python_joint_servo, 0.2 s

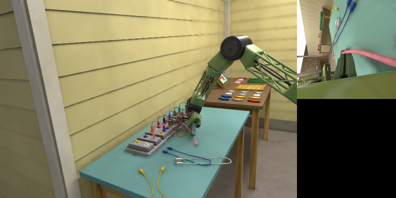R joints 15 51 97 -132 -84 -97, 809 -11 855, -31 85 -44, 63 -16 -76, 2. Torso joints 554. Base. Camera 356 1053 1400, 55 -80 -26, -83 -55 -8
arm.servo_j([0.257, 0.899, 1.689, -2.301, -1.470, -1.685])
arm.gripper.move(0.002)
torso.move(0.554)
base.move(0.000, 0.000, 0.000)

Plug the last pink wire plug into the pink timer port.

arm.servo_j([0.255, 0.901, 1.686, -2.310, -1.466, -1.678])
arm.gripper.move(0.000)
